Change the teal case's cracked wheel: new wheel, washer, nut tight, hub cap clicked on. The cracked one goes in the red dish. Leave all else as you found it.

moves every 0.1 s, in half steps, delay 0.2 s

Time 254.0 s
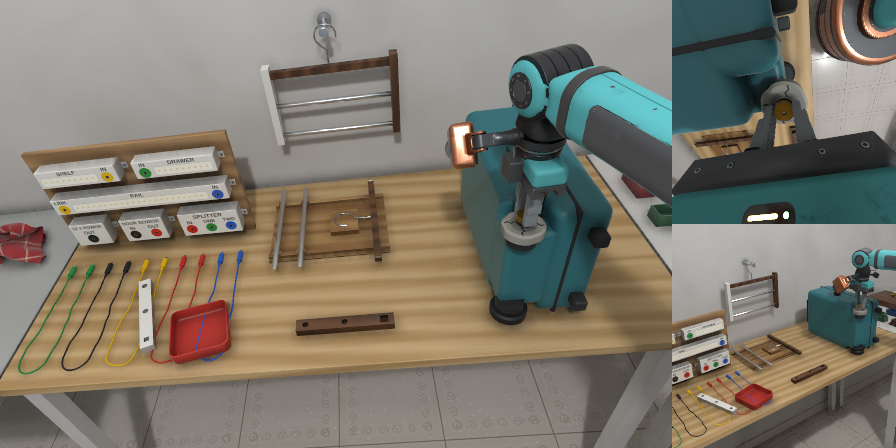C541 R561635393500600500517500401024

R500498498500374500500
R500498498500374500500
R500498498500372500500
R500498498500380500500
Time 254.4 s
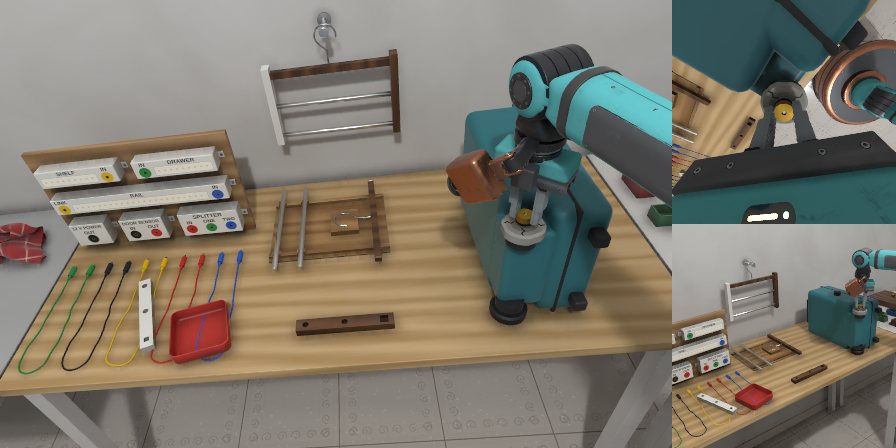C541 R561635393500600501581500442024

R500494498500416500500
R502492498
hold
R500496498500498498500
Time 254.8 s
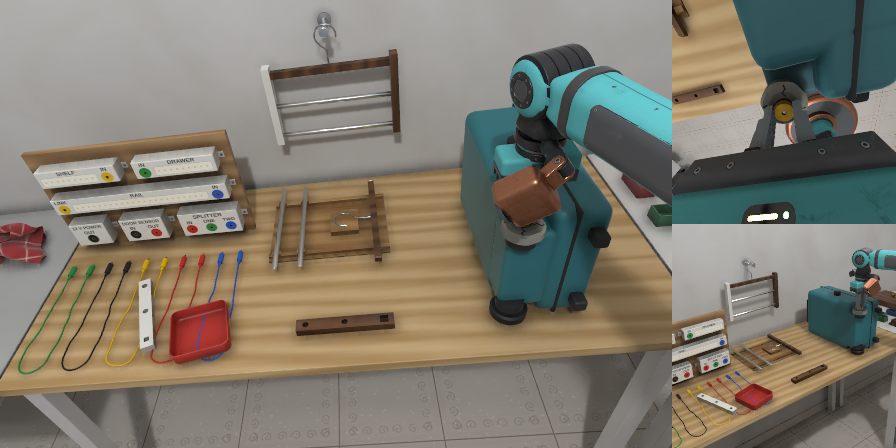C541 R561635393499600500600501503024

hold
R500498498
hold
hold
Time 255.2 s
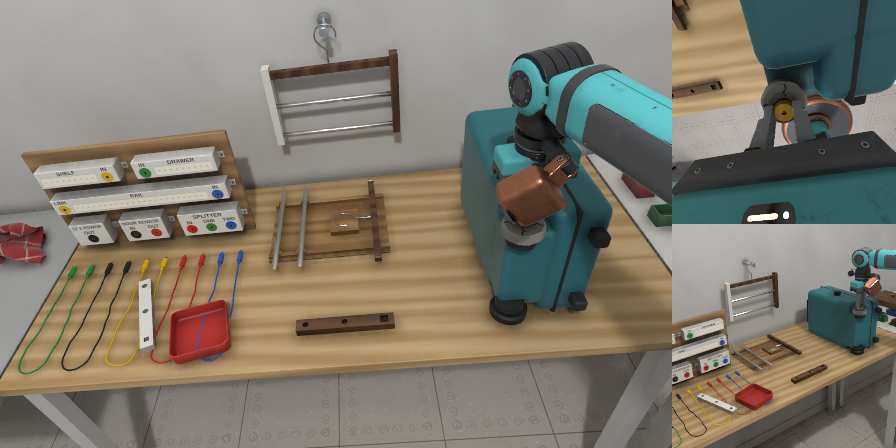C541 R561635393500600500600500505024

hold
R500486498500502500500
R500474500
R504466508500504500500
R508468524500506500500
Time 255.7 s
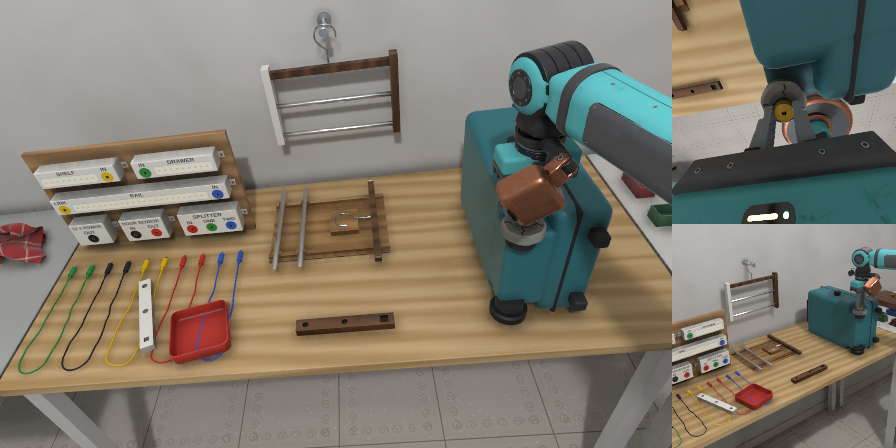C541 R561634393500600500600500504024

R517476554500512500500
R524486584500516500500
R532492611500520500500
R536496623500522500500
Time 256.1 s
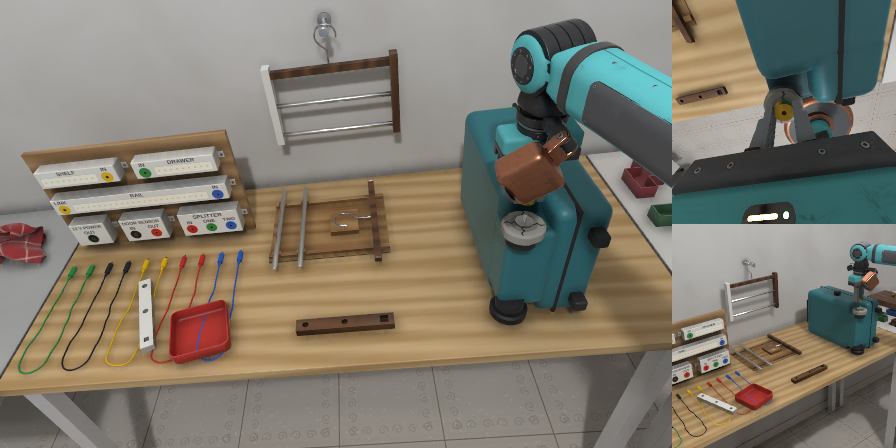C541 R563629400500600500600500499024

R536500617500520500500
R530504599502516500500
R521512568
R513518542502504500500
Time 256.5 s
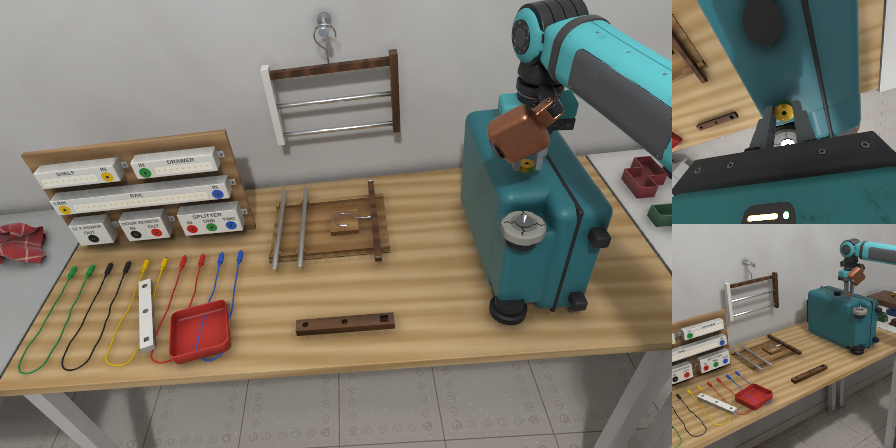C541 R569629421500600499599500487024

R506522518
R502520506
hold
hold
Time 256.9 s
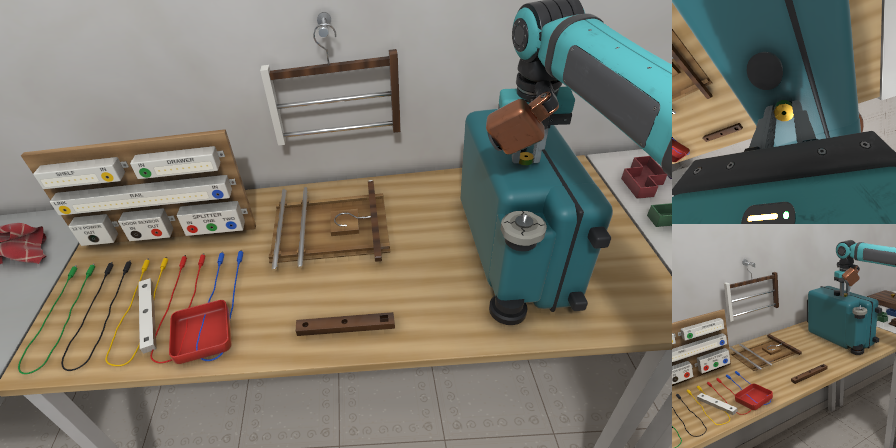C541 R571632428500600500599500484024

hold
hold
R500498498500500500514
hold
hold
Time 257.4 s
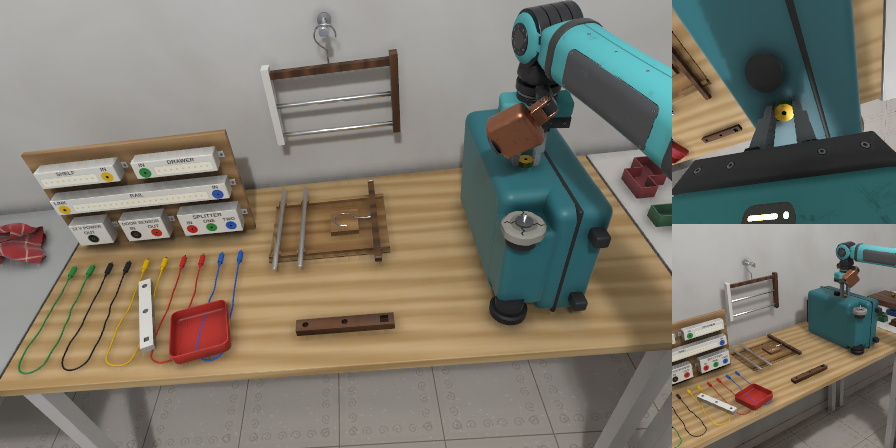C541 R571633428500600500599500484024

hold
R498492498
R498480496500502500500
R496472490500504500500
R494468478500506500500
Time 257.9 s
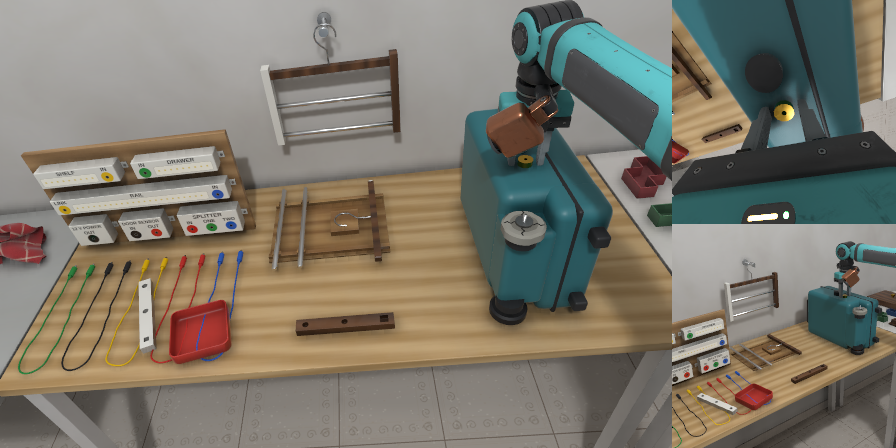C541 R571633429500600500599500484038

R487474452502508500500
R477484420502512500500
R470494391500518500500
R466502377500522500500
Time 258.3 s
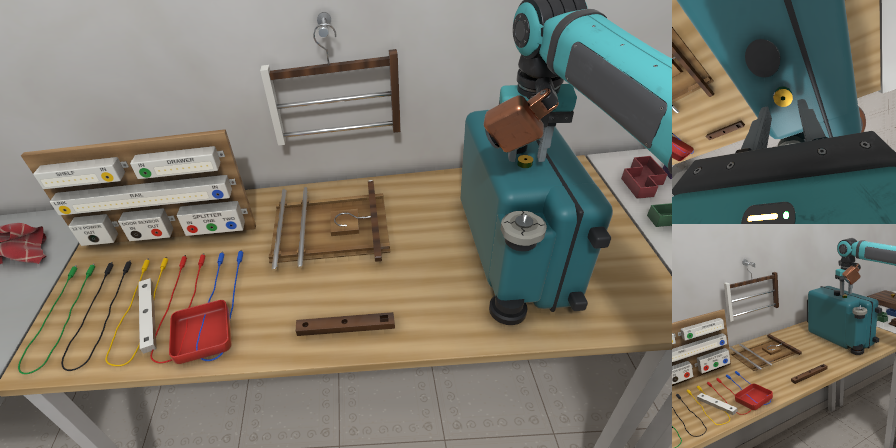C541 R570628424500600500598500480038

R466504379500520500500
R470504393500516500500
R478502416498512500500
R485502444
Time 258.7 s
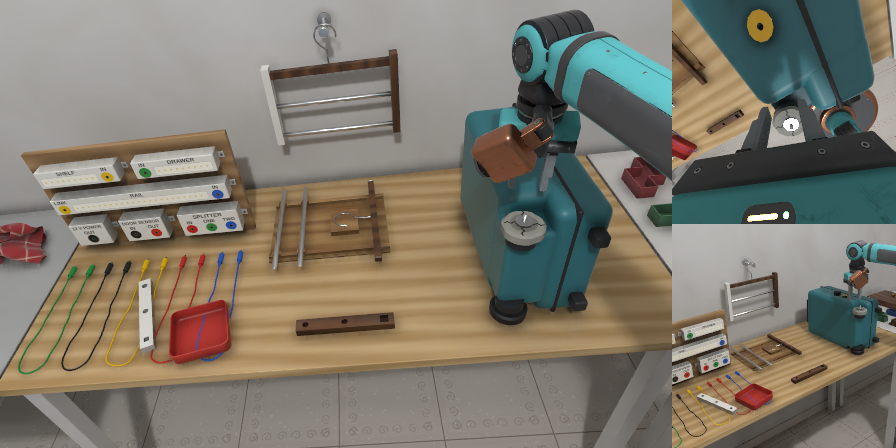C541 R564629406500600501595500469038

R491500466
R496498484500502502500
hold
hold
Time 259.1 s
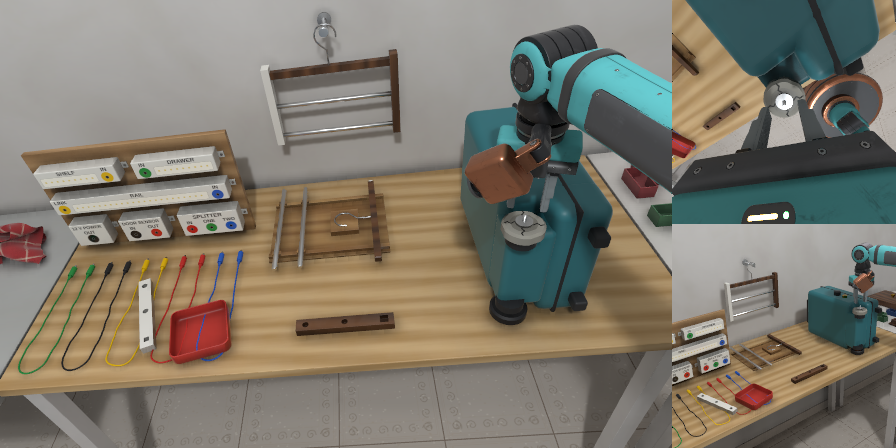C541 R561630394500600500593500464038

hold
R500508498
R500520498
R500532498
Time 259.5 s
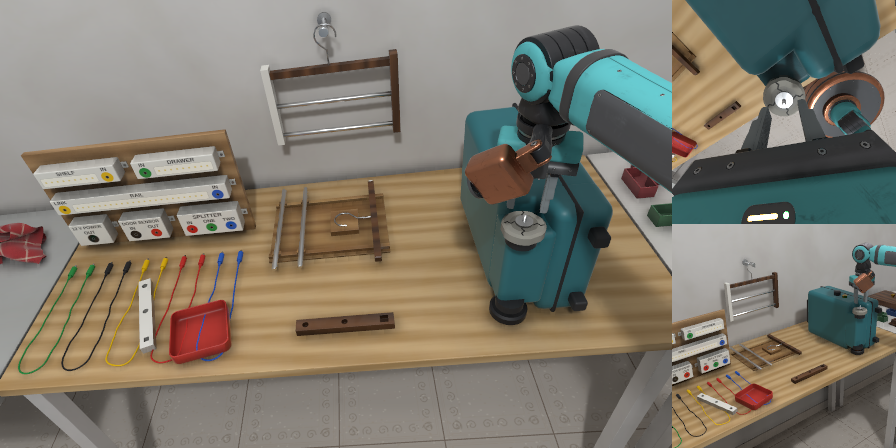C541 R561630393500600500593500464038

R500536498
R502530498
R502522498
hold
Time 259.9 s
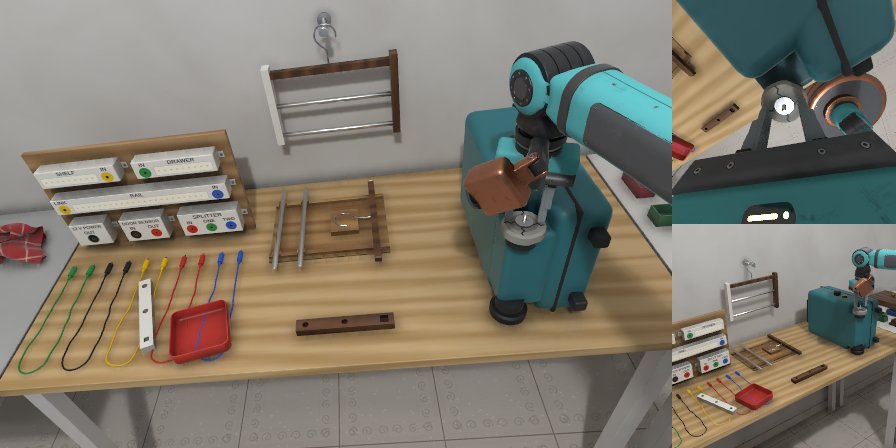C541 R561634393500600500593500464038

R500502498
hold
R500498498500500500462
hold
hold
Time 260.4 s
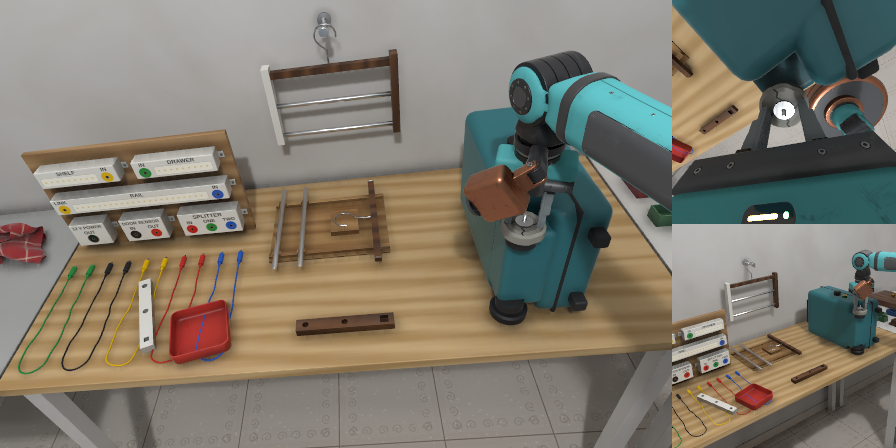C541 R561638393500600500593500464038

hold
R500494498
R500486498
R500476498
R500464498
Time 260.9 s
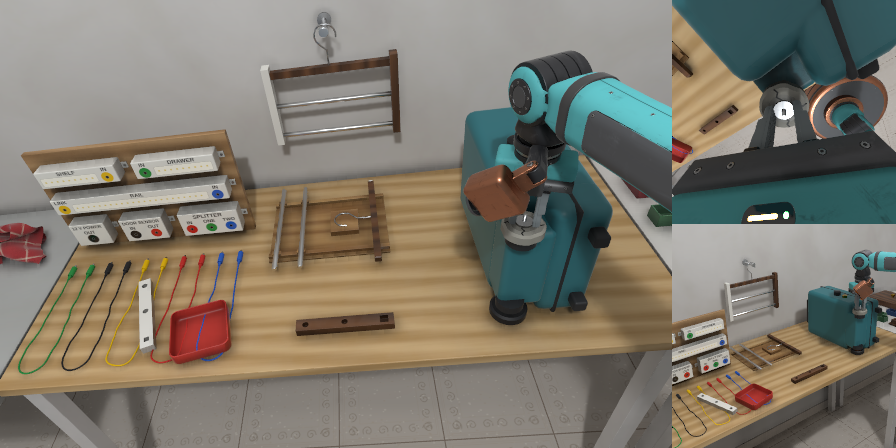C541 R561637393500600500593500464025

R500460498
R500466498
R502478498
hold
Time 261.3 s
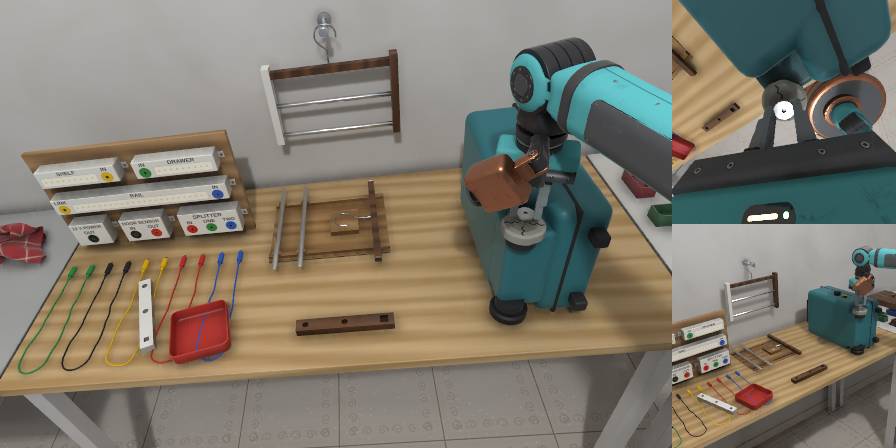C541 R561632393500600500593500464025

hold
hold
R504498508
R512498522
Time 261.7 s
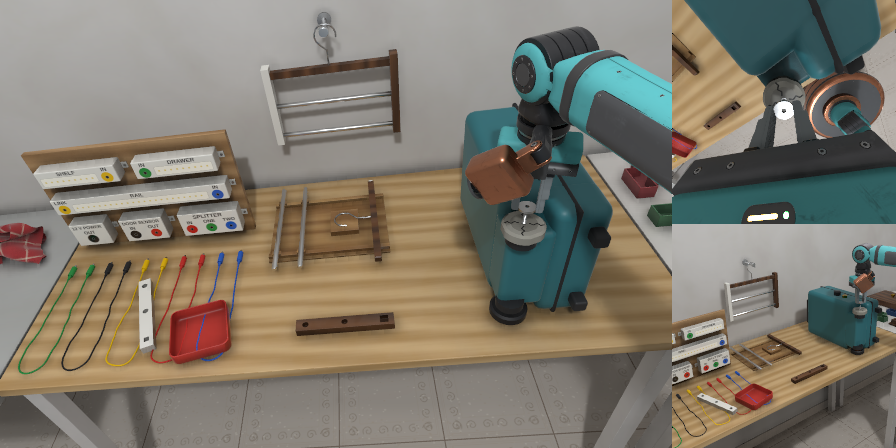C541 R561630393500600500593500464025

R523498550
R533498575
R538498589
R540502591
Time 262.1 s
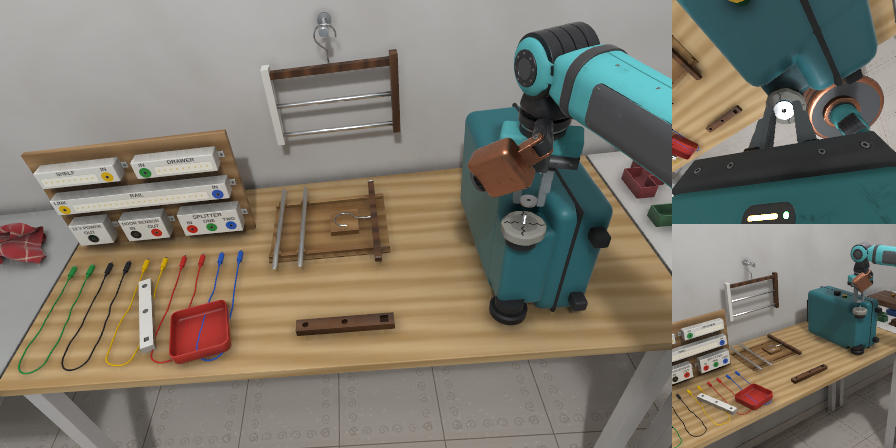C541 R563630399499600500593500464025

R535506573
R525512550
R514514524
R506516508
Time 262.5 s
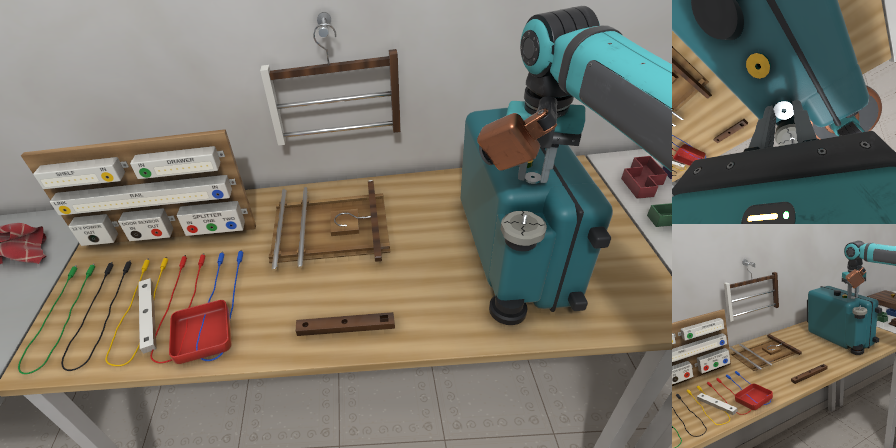C541 R570631414499600499593500464025

R500512500
hold
hold
hold
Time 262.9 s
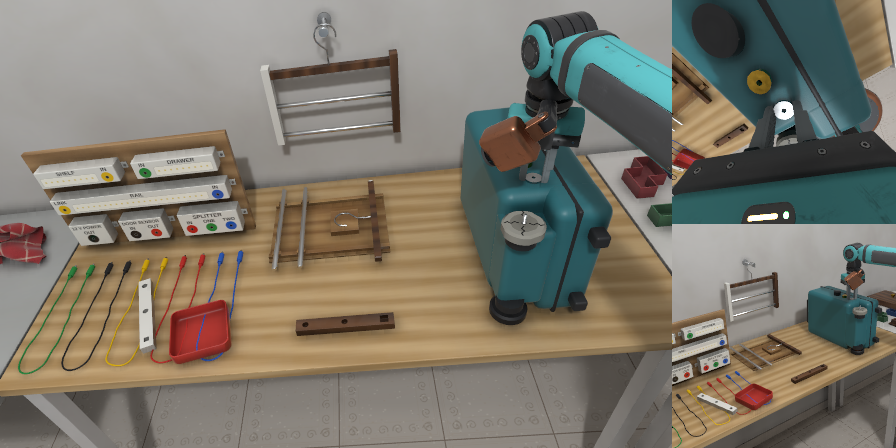C541 R571634416500600500593500464025

R500498498500500500514
hold
hold
hold
R500496498
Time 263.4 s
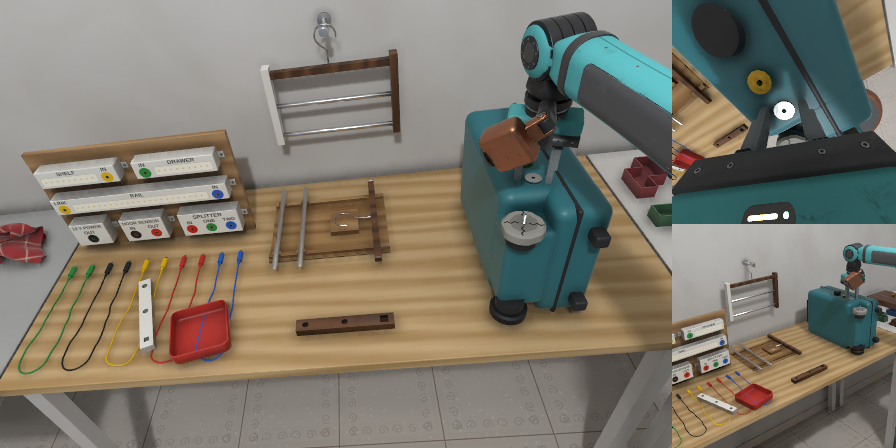C541 R571634416500600500593500464039

R500486498500502500500
R498478496500506500500
R492472482500514500500
R485476464500520500500
R473482433500534500500
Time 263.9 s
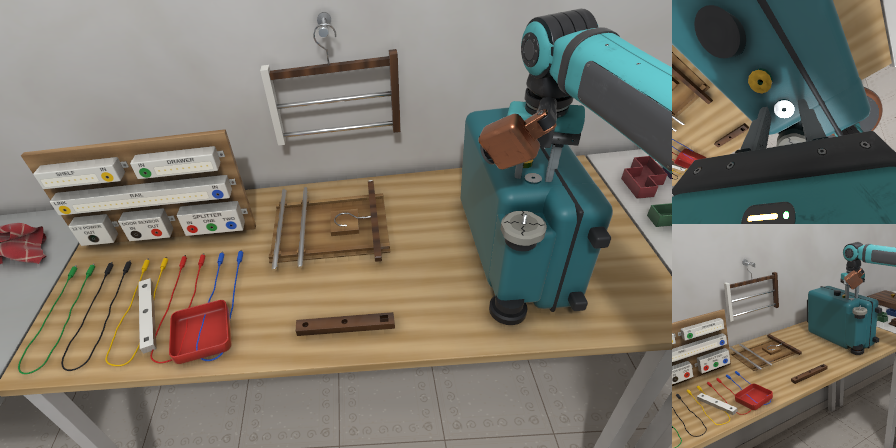C541 R571632416500600500593500463039

R464490411500544500540
R460496403500548500540
R464500411500542500540
R471500433500528500540
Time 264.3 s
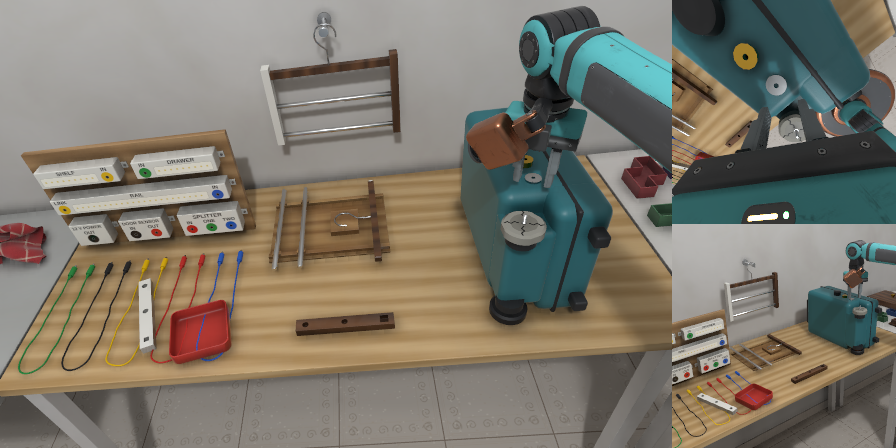C541 R567629407500600500584500446039

R481500456500516500540
R490498476500508500540
R498498490500504500538
hold
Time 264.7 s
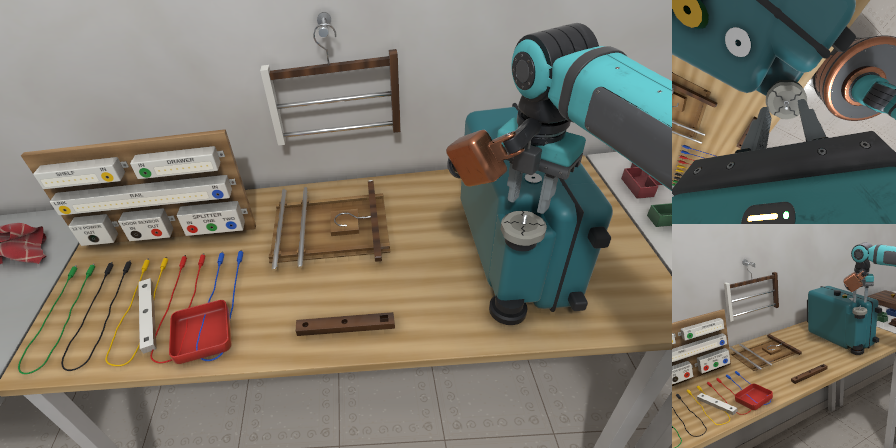C541 R561629394500600500572500430042

hold
R500498498
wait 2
R500512498
R500526498
